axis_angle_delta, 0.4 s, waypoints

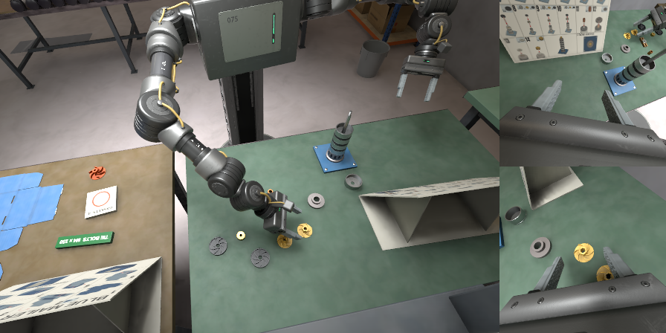R 700 -46 53, 29 64 -71, 91 -41 0, 75. L 459 463 216, 58 -41 -71, -57 -82 0, 76. Base. Camera 961 -241 790, -57 13 -81, 29 95 -5

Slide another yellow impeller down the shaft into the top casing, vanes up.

right position: 1.1 2.6 -2.8; rotation: -0.41 -0.16 0.90 0.4; gripper: 3.4
left position: 0.1 0.1 0.0; rotation: 0.37 0.11 -0.92 0.9
